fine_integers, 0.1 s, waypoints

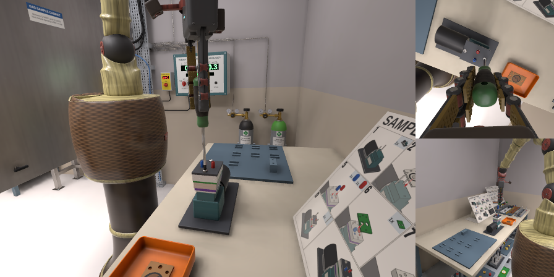R 399 -481 294, 0 -1 -100, 24 -97 1, 30. Camera 426 -908 336, -4 96 -28, 100 3 -3
39932,-48080,29415,31122,3781,9,3017

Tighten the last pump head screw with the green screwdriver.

39855,-47972,29134,31437,-1013,-13,0
